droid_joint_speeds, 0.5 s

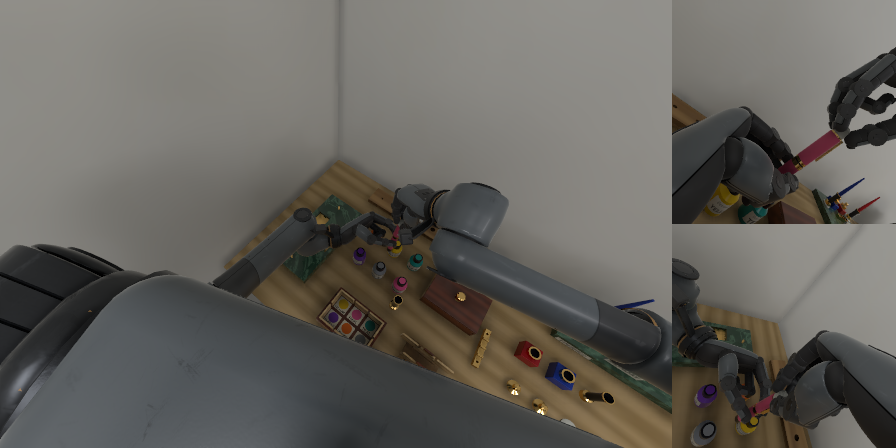R joints 35 51 -64 135 24 -70 53, 437 -15 232, 0 1 -100, 83 56 1, 5, tips 17 35 124, 24 56 125, 6 58 125, -13 41 57. L joints -7 18 -20 96 112 -44 -10, 440 -12 143, -17 -98 -1, -98 17 -1, 8, tips 17 -34 123, 25 -59 125, 6 -59 124, -14 -42 56. Torso joints 791. Base. Head 20 60. Camera 112 23 729, 47 17 -87, 34 -94 0

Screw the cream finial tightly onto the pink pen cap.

[0.00, -0.02, -0.01, 0.00, -0.04, -0.04, 0.04, 1.00, -0.001, -0.007, 0.002, 0.002, 0.004, 0.000, 0.000, 0.004, 0.002, 0.000, 0.002, -0.002, 0.00, 0.00, 0.00, 0.00, 0.00, 0.00, 0.00, 1.00, 0.000, 0.000, 0.000, 0.000, 0.000, 0.000, 0.000, 0.000, 0.000, 0.000, 0.000, 0.000, 0.000, 0.000, 0.000, 0.000, 0.00, 0.00]
